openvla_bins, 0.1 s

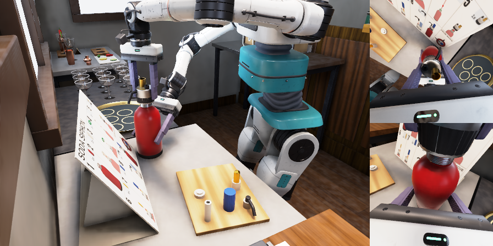R -140 50 979, -42 84 -35, -85 -22 48, 93. L -134 -98 920, 2 90 45, -93 -15 34, 59. Base. Camera 1295, -2 -89 -45

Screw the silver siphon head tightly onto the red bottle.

128 128 128 128 128 128 165 128 129 129 128 128 128 98 128 128 128
